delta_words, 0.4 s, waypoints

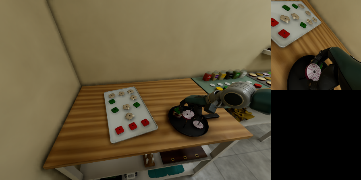R 260 405 329, 0 100 -1, -51 1 86, 43, tips 15 17 124, 24 74 125, 6 76 125, -10 41 58, -21 41 53. Base. Head -14 37. Camera 1373, 0 61 79, 100 0 0

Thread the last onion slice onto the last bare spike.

R right 7 near 4 tipaway 0 close 15t501507499i499497500m500497499r500500500l501500500 B500500500
